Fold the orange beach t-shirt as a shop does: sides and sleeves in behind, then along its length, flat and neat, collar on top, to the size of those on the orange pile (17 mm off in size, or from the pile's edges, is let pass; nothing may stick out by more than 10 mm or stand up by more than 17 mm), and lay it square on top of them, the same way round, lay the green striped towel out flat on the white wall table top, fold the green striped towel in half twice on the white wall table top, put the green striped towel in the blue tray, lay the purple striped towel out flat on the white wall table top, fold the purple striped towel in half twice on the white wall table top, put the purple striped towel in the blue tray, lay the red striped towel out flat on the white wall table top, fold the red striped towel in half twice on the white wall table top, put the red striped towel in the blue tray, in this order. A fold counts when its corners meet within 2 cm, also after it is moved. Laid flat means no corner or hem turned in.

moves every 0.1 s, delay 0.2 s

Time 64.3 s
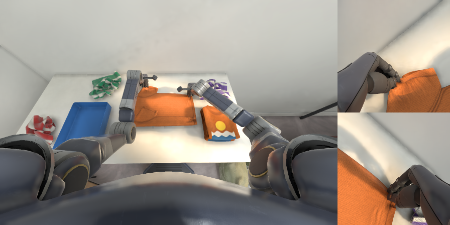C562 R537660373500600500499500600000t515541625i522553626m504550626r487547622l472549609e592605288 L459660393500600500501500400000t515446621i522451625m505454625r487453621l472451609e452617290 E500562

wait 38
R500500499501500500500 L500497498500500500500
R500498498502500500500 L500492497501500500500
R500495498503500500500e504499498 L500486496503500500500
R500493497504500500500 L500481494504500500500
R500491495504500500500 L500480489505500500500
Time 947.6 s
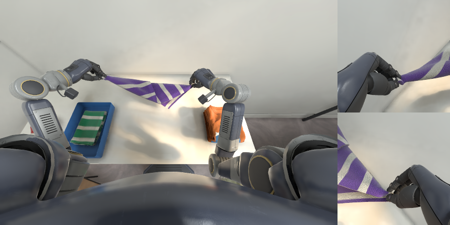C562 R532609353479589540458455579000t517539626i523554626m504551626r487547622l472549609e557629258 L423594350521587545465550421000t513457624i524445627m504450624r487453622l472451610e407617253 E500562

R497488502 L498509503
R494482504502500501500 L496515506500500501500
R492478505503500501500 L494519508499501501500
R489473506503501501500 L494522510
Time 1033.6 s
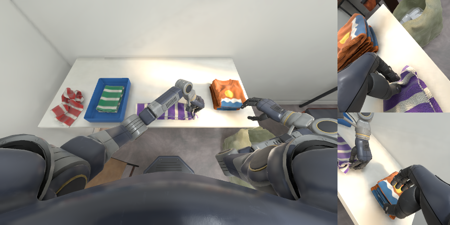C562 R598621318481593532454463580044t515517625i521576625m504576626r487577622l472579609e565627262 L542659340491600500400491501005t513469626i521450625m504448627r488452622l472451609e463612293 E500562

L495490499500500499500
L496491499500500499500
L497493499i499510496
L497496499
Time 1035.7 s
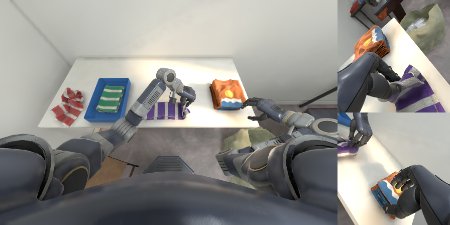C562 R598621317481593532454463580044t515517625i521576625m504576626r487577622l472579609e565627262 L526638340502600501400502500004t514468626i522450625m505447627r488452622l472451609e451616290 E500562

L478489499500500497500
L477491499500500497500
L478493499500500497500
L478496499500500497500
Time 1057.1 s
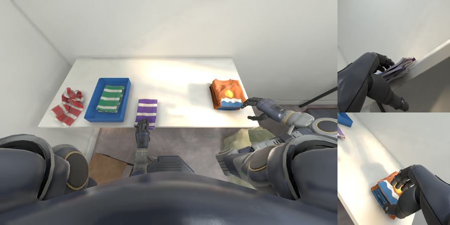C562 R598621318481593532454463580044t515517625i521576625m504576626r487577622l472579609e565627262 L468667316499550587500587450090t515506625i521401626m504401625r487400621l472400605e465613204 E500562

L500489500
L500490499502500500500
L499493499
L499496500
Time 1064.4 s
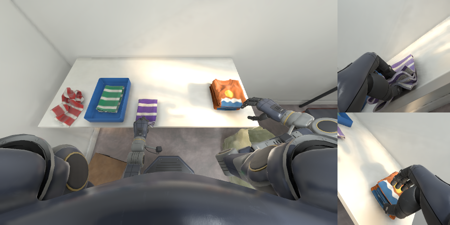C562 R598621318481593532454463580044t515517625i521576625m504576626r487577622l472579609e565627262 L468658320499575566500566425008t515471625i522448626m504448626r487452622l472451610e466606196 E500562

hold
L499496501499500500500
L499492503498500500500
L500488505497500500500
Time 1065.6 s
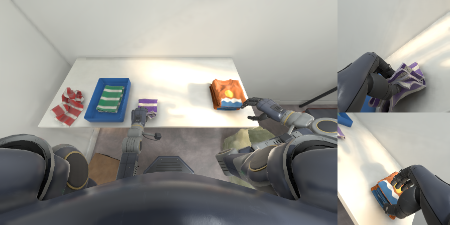C562 R598621318481593532454463580044t515517625i521576625m504576626r487577622l472579609e565627262 L468643329500585553500553415006t514468625i520447626m503447626r487451622l472451610e465611201 E500562

L499480511496500500500i500514495
L498480512496500500500
L498480512497500500500
L498480512497500500500
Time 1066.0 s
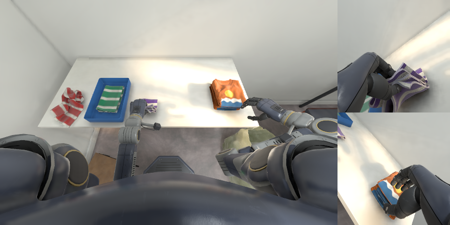C562 R598621318481593532454463580044t515517625i521576625m504576626r487577622l472579609e565627262 L468635334500588547500547412006t515469625i522447626m503448626r487452622l472451610e465617209 E500562

L498481512497500500500m502508497
L498481512497500499500
L497481513497500499500
L497482514497500500500m500508496
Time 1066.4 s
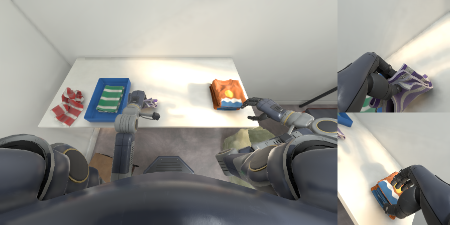C562 R598621318481593532454463580044t515517625i521576625m504576626r487577622l472579609e565627262 L467627339500590543500543410006t515469625i522448626m504448626r487452622l472451610e460624222 E500562

L496483514497500500500t502473491
L496482514496500500500
L496482514496500500500
L495483515497500500500i497514494m501508496
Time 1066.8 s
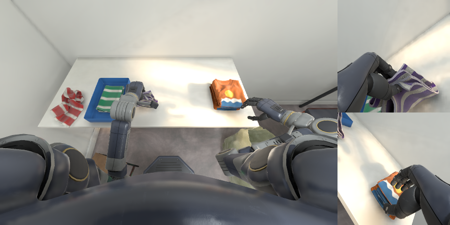C562 R598621318481593532454463580044t515517625i521576625m504576626r487577622l472579609e565627262 L466619346500592538500538408006t515469626i522448626m503448626r487452622l472451610e449629240 E500562

L494484515498500500500
L494484514498500500500
L494484514497500500500
L492484514
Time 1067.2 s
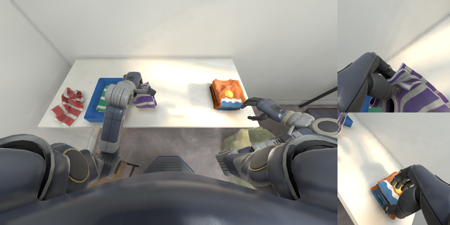C562 R598621318481593532454463580044t515517625i521576625m504576626r487577622l472579609e565627262 L464612352500594534500534406006t514469626i520448626m503448626r487452622l472451610e437628259 E500562

L491484513498500500500
L489484513498500500500
L487484513498500500500
L485485513498500500500
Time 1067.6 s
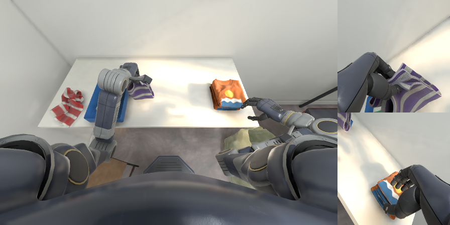C562 R598621318481593532454463580044t515517625i521576625m504576626r487577622l472579609e565627262 L460606359500595531500531405006t514469626i519448626m503449626r487452622l472451610e431623273 E500562

L484486513
L484487513499500499500
L484489512498500500500
L483491511
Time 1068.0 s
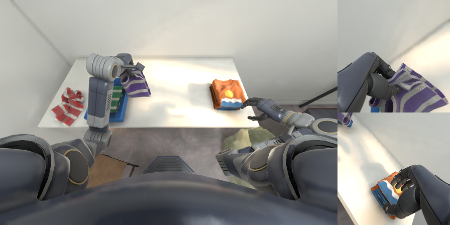C562 R598621317481593532454463580044t515517625i521576625m504576626r487577622l472579609e565627262 L454599365500596528500528404006t514469626i519448626m503449626r487452622l472451610e426617282 E500562

L483494511499499500500
L483496511
L482497510499500500500
L481497510
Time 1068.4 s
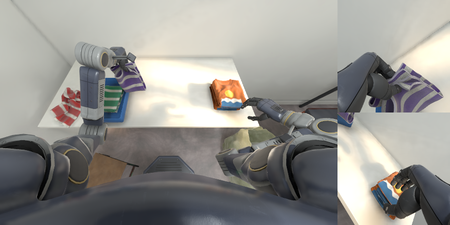C562 R598621317481593532454463580044t515517625i521576625m504576626r487577622l472579609e566627262 L447596370500597526501526403006t514469626i519448626m503449626r487452622l472451610e423613287 E500562

L480498510
L479498509499500500500
L479498509
L479498509
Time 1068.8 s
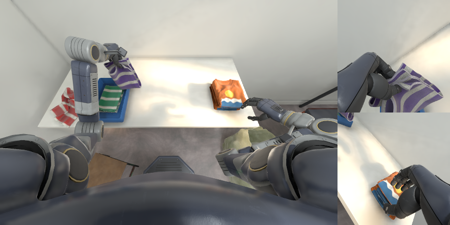C562 R598621317481593532454463580044t515517625i521576625m504576626r487577622l472579609e566627262 L439596375500597525500525403006t514469626i519448626m503449626r487452622l472451610e420611289 E500562

L478498508
L479499508499500500500
L479499508
L479499507e490492501
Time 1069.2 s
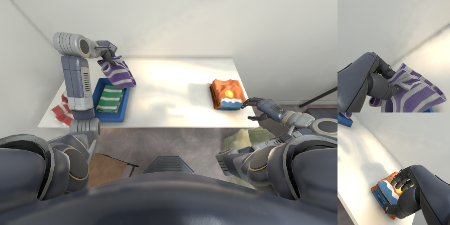C562 R598621317481593532453463580044t515517625i521576625m504576626r487577622l472579609e566627262 L429595379500597523500523403006t514469626i519448626m503449626r487452622l472451610e417608290 E500562

L480500506
L479501506
L480503506499500500500
L480505506
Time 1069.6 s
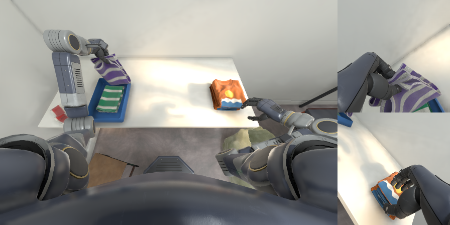C562 R598621317481593532453463580044t515517625i521576625m504576626r487577622l472579609e566627261 L420596383500597523500523403006t514469626i519448626m503449626r487452622l472451610e414605290 E500562

L480506506
L480508505
L480509504
L482509503499499500500
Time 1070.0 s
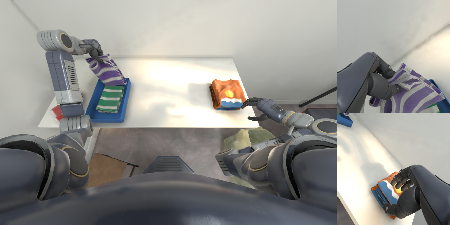C562 R598621317481593532454463580044t515517625i521576625m504576626r487577622l472579609e566627261 L411598386500598522500522402006t514469626i519448626m503449626r487452622l472451610e412604290 E500562

L484508503
L488506502500500500500
L491504501
L496502500
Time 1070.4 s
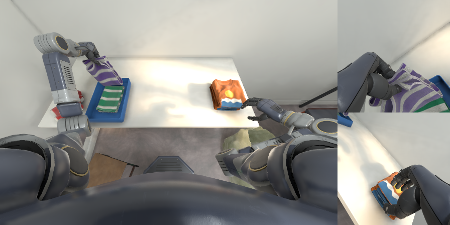C562 R598621317481593532453463580044t515517625i521576625m504576626r487577622l472579609e566627261 L404603388500598521501521402006t514469626i519448626m503449626r487452622l472451610e410603290 E500562

hold
hold
hold
hold
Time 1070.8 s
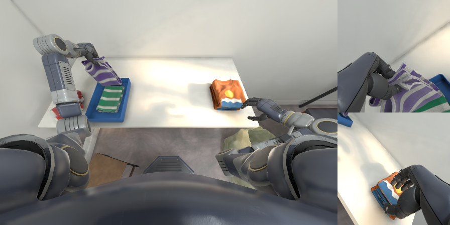C562 R598621317481593532453463580044t515517625i521576625m504576626r487577622l472579609e566627261 L402604388500598521500521402006t514469626i519448626m503449626r487452622l472451610e410603290 E500562

hold
hold
hold
hold
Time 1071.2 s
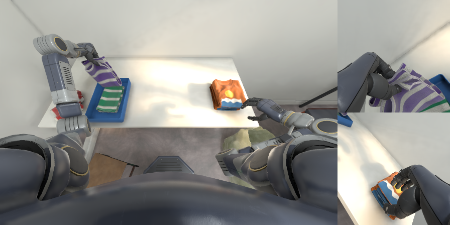C562 R598621317481593532453463580044t515517625i521576625m504576626r487577622l472579609e566627261 L402604388500598521500521402006t514469626i519448626m503449626r487452622l472451610e410603290 E500562

hold
hold
hold
hold
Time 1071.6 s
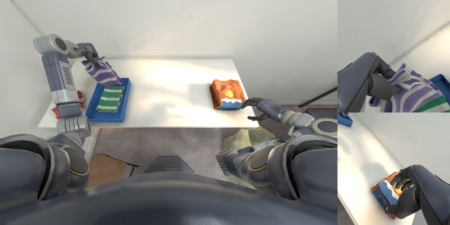C562 R598621317481593532453463580044t515517625i521576625m504576626r487577622l472579609e566627261 L402604388500598521500521402006t514469626i519448626m503449626r487452622l472451610e410603290 E500562

hold
hold
hold
hold
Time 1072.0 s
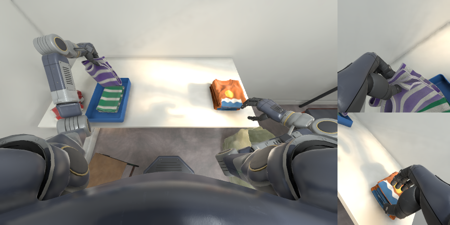C562 R598621317481593532453463580044t515517625i521576625m504576626r487577622l472579609e566627261 L402604388500598521500521402006t514469626i519448626m503449626r487452622l472451610e410603290 E500562

hold
hold
hold
hold
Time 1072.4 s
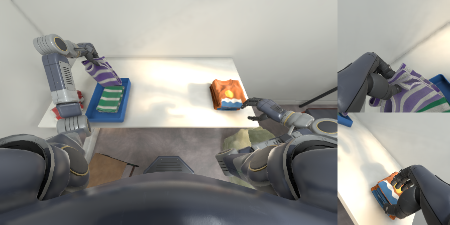C562 R598621317481593532453463580044t515517625i521576625m504576626r487577622l472579609e566627261 L402604388500598521500521402006t514469626i519448626m503449626r487452622l472451610e410603290 E500562

L500501502
L499504505
L499507507
L500509506
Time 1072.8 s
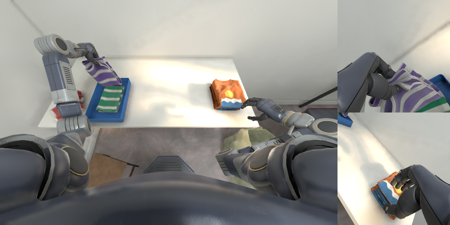C562 R598621317481593532453463580044t515517625i521576625m504576626r487577622l472579609e566627262 L402604389500598521500521402006t514469626i519448626m503449626r487452622l472451610e410603290 E500562

L501511502
L500512496
L500511490501500500500
L500509486503500500500
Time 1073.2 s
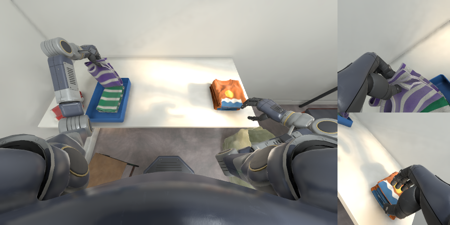C562 R598621317481593532453463580044t515517625i521576625m504576626r487577622l472579609e566627261 L402609391500598521500521402006t514469626i519448626m503449626r487452622l472451610e411604290 E500562

L500508484
L500508484502500500500
L500507484502500500500
L500507484
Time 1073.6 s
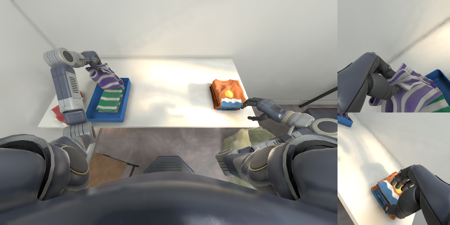C562 R598621317481593532453463580044t515517625i521576625m504576626r487577622l472579609e566627262 L402613386500597524500524403006t514469626i519448626m503449626r487452622l472451610e413609284 E500562

L500507484501500500500
L500507484501500500500
L500507484501500500500
L500508484
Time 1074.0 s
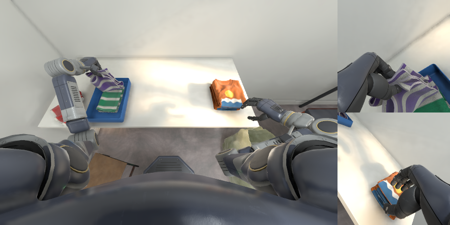C562 R598621317481593532453463580044t515517625i521576625m504576626r487577622l472579609e566627261 L402617379500596527500527404006t514469626i519448626m503449626r487452622l472451610e416615278 E500562

L500508484501500500500
L500508485
L500508485
L500508485501500500500
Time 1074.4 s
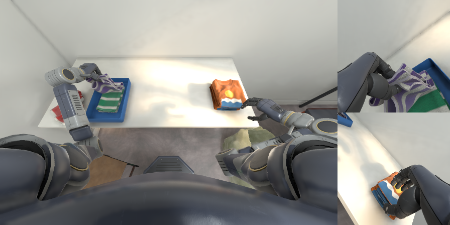C562 R598621318481593532453463580044t515517625i521576625m504576626r487577622l472579609e566627262 L402620373500596528500528404006t514469626i519448626m503449626r487452622l472451610e419619272 E500562

L501509486
L500510486501500500500
L500510486
L500510486501500500500
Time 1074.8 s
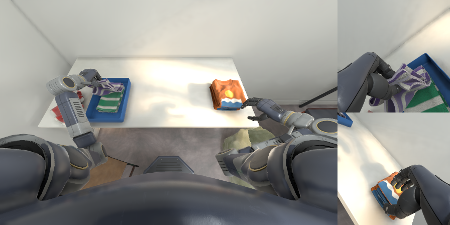C562 R598621318481593532453463580044t515517625i521576625m504576626r487577622l472579609e566627262 L402624367500596529500529404006t514469626i519448626m503449626r487452622l472451610e423623266 E500562

L500510486
L500511487501500500500
L500511488
L500512487501500499500
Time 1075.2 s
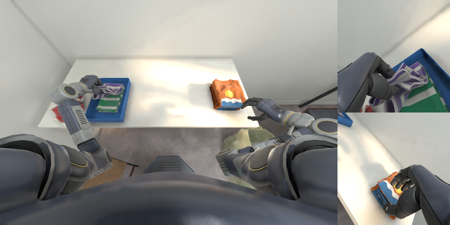C562 R598621318481593532453463580044t515517625i521576625m504576626r487577622l472579609e566627262 L402629361499595531500531405006t514469626i519448626m503448626r487452622l472451610e428626261 E500562

L500512488
L500512489501500500500
L500512489
L500513489
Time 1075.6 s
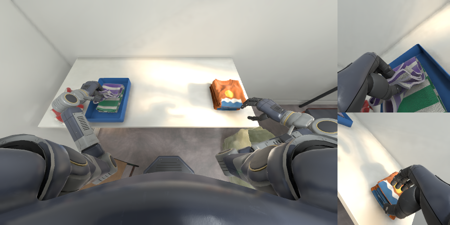C562 R598621318481593532453463580044t515517625i521576625m504576626r487577622l472579609e566627262 L402635357500595532500532405006t514469626i519448626m503448626r487452622l472451610e433628256 E500562

L500514490501500500500
L500514490
L500514491
L500514491501499500500
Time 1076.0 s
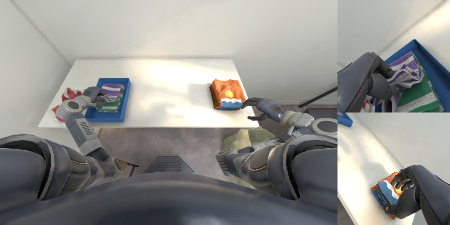C562 R598621318481593532453463580044t515517625i521576625m504576626r487577622l472579609e566627262 L402641353500594534500534406006t514469626i519448626m503448626r487452622l472451610e439629252 E500562

L499513492
L500512493501500500500
L500509495
L500506496501500500500
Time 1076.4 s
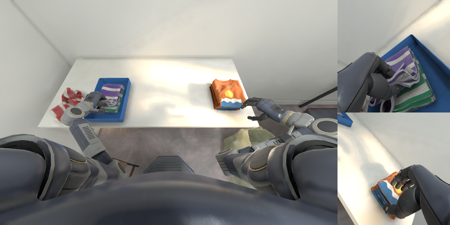C562 R598621318481593532454463580044t515517625i521576625m504576626r487577622l472579609e565627262 L402647349500594535501535406006t514469626i519448626m503448626r487452622l472451610e444629249 E500562

L500503497
hold
hold
hold
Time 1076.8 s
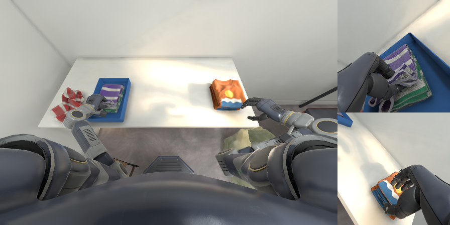C562 R598621318481593532453463580044t515517625i521576625m504576626r487577622l472579609e566627262 L402649348500593536500536407006t514469626i519448626m503448626r487452622l472451610e446630248 E500562

Lt503476492i501511496m501505497r500499500l500497500
L499500499499500500500t502491496i502497499m501493499r500492500l498489501
L499499497t501507499i501483501m501483500r498474502l499477501
L500499496498500500500t500514499i500480500m500479500r499475500l500477500
L500499496497500500500t500516499i499481498m500482499r501483499
L500499496496500500500t500509499i500489498m500491499r502494498l502492499
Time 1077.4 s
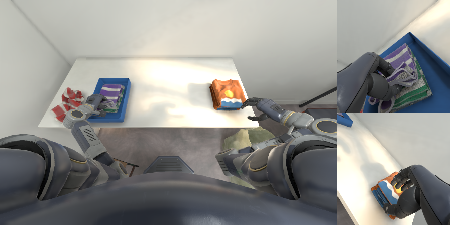C562 R598621318481593532453463580044t515517625i521576625m504576626r487577622l472579609e566627262 L402649348500594535500535406014t515469624i521441626m504440626r486440623l470439611e446630248 E500562

L500499495496500500500t500503500i500496500l501495499
L500499495496500500500t500500501
L500499494496500500500i500501500
L500499494496500500500t500499500
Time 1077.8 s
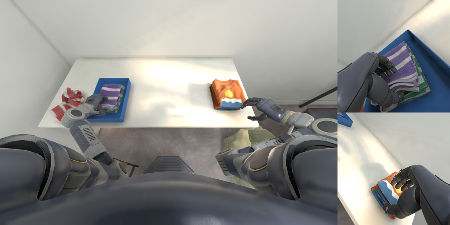C562 R598621318481593532453463580044t515517625i521576625m504576626r487577622l472579609e566627262 L402649346500595530501530405046t515484624i521423625m504423625r487424622l472422610e445629248 E500562

L500499495496500500500
L500499495496500500500
L500499495496500500500
L500499494496500500500
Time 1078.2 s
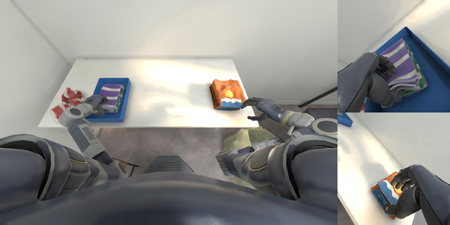C562 R598621318481593532453463580044t515517625i521576625m504576626r487577622l472579609e566627262 L402649344500597524501524403044t515483624i521424625m504423625r488424622l472421609e444629249 E500562

L500499494496500500500
L500499495496500500500
L500499497
hold
